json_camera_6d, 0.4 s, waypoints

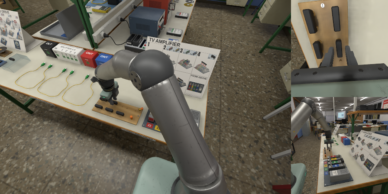R -192 23 768, 0 59 80, 33 -76 56, 28. Camera 676, 0 -59 -81
{"arm": {"position": [-0.192, 0.023, 0.768], "rotation": [-0.943, -0.269, 0.196, 0.332, -0.758, 0.561], "gripper": 0.028}}

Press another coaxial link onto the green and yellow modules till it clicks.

{"arm": {"position": [-0.192, 0.029, 0.776], "rotation": [-0.943, -0.268, 0.195, 0.332, -0.758, 0.561], "gripper": 0.029}}
